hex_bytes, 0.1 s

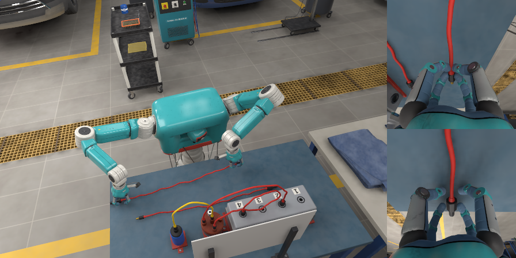R -447 1197 665, -17 98 -6, -49 -14 -86, 35, tips 0 -24 123, 26 0 123, 0 25 124, -25 0 123. L 149 1147 825, 15 99 4, -86 11 50, 11, tips 0 10 120, 10 0 120, 0 -15 122, -15 0 122. Base. Camera 1213, -5 72 69, 100 6 0

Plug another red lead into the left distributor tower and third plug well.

800800800800800800E248008448017B88008018007C3802848800802800800800800800800FFF800800800800800800800800800800800800800800800
